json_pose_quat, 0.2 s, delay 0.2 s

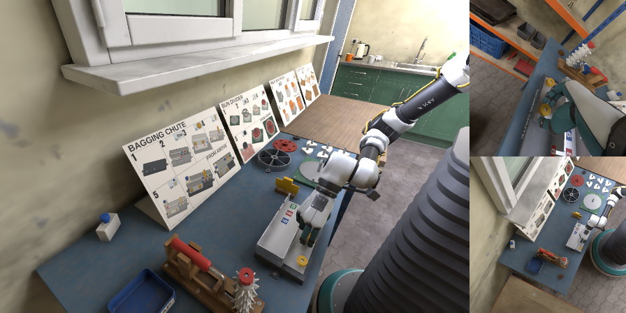R 348 -334 48, 0 0 -100, 100 9 0, 30, tips 16 26 124, 24 71 125, 6 70 125, -10 42 57, -22 41 51. Base. Camera 798 -217 586, -59 -59 -55, -73 69 4
{"arm": {"position": [0.348, -0.334, 0.048], "rotation": [0.002, 0.675, 0.738, -0.001], "gripper": 0.030, "thumb": [0.016, 0.026, 0.124], "index": [0.024, 0.071, 0.125], "middle": [0.006, 0.070, 0.125], "ring": [-0.010, 0.042, 0.057], "little": [-0.022, 0.041, 0.051]}, "base": [0.000, 0.000, 0.000]}

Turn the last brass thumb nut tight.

{"arm": {"position": [0.348, -0.334, 0.049], "rotation": [0.001, 0.358, 0.934, 0.000], "gripper": 0.035, "thumb": [0.015, 0.021, 0.124], "index": [0.024, 0.072, 0.125], "middle": [0.006, 0.071, 0.125], "ring": [-0.010, 0.041, 0.062], "little": [-0.022, 0.040, 0.057]}}
